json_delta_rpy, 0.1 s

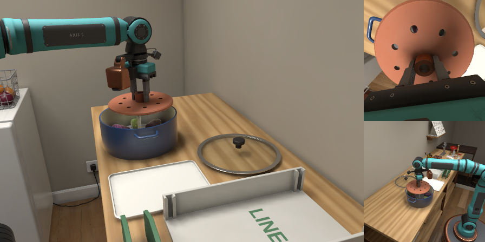R 607 15 1032, 0 0 -100, 47 -88 0, 40. Camera 192 -942 1381, 48 79 -39, 85 -53 -2

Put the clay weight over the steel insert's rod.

{"arm": {"position": {"x": -0.5, "y": -0.2, "z": 0.0}, "grip": 0.27}}
